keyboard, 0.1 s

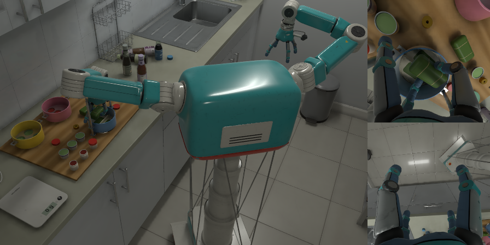R 485 867 1518, 0 100 0, -98 1 -21, 126, tips 0 -73 123, 72 0 123, 0 72 123, -72 0 123. L -384 1074 1306, -17 98 8, -89 -19 42, 37, tips 0 24 123, 86 0 116, 0 -26 123, -87 0 116. Base. Camera 1167, 1 66 75, 100 -2 0

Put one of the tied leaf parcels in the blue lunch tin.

L> f9 x15
